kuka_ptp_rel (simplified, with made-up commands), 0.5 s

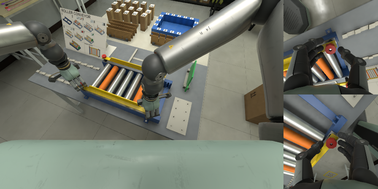R joints 109 11 -117 128 -61 1 5, 344 -34 133, 0 0 -100, -95 -31 0, 39, tips 0 -29 145, 23 28 147, 0 27 147, -23 27 146. L joints 104 59 -116 101 -75 4 -8, 507 376 133, -1 1 -100, 75 66 0, 39, tips 0 29 145, 23 -27 147, 0 -28 147, -23 -27 146. Torso joints 749. Base. Head 0 60. Camera 122 2 679, 50 0 -87, 0 -100 0

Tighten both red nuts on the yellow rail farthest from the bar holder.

R: PTP_REL {A1 3.16, A2 -2.46, A3 -4.05, A4 -0.36, A5 5.09, A6 0.71, A7 -62.31}
R: GRIP(38.2)
L: PTP_REL {A1 -1.44, A2 0.26, A3 1.41, A4 -0.12, A5 -0.05, A6 -0.66, A7 63.02}
L: GRIP(39.0)
SET_torso({t1 3.9})
